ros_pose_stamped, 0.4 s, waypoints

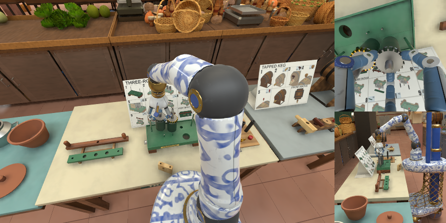R 472 142 187, 0 0 -100, 63 78 0, 47, tips 0 -34 146, 27 15 146, -26 15 146. Base. Head -5 48. Camera 19 144 722, 67 -6 -74, -9 -100 0
pose: {position: {x: 0.4716, y: 0.1425, z: 0.1869}, orientation: {x: 0.333, y: 0.943, z: -0.001, w: 0.002}}
gripper: {position: 0.0472}
thumb: {thumb_x: 0.0000, thumb_y: -0.0339, thumb_z: 0.1459}
index: {index_x: 0.0269, index_y: 0.0153, index_z: 0.1463}
middle: {middle_x: -0.0257, middle_y: 0.0155, middle_z: 0.1461}
base: {forward: 0.0000, left: 0.0000, turn_left: 0.000}
head: {pan: -0.089, tilt: 0.837}

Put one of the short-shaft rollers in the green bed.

pose: {position: {x: 0.4694, y: 0.1356, z: 0.1720}, orientation: {x: 0.334, y: 0.943, z: -0.002, w: 0.002}}
gripper: {position: 0.0322}
thumb: {thumb_x: 0.0000, thumb_y: -0.0011, thumb_z: 0.1304}
index: {index_x: -0.0106, index_y: -0.0080, index_z: 0.1204}
middle: {middle_x: 0.0113, middle_y: -0.0068, middle_z: 0.1206}
base: {forward: 0.0001, left: -0.0002, turn_left: 0.000}
